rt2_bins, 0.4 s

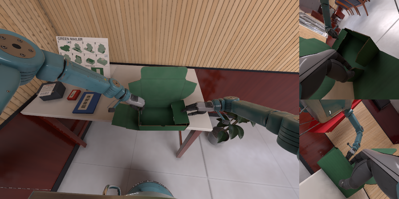R 507 -188 843, 11 66 -74, -15 75 65, 36, tips 15 12 124, 15 82 125, 6 44 74. L 522 85 838, 23 0 -97, -2 100 0, 0, tips 17 -41 123, 18 -53 124, 7 -45 62. Base. Head 3 49. Camera 145 5 1358, 66 3 -75, 5 -100 0

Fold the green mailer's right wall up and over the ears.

0 128 121 127 128 128 128 199 128 128 128 128 129 128 128 128 128 128 128 128 128 128 128 255 128 128 128 128 128 128 128 128 128 128 128 128 128 128
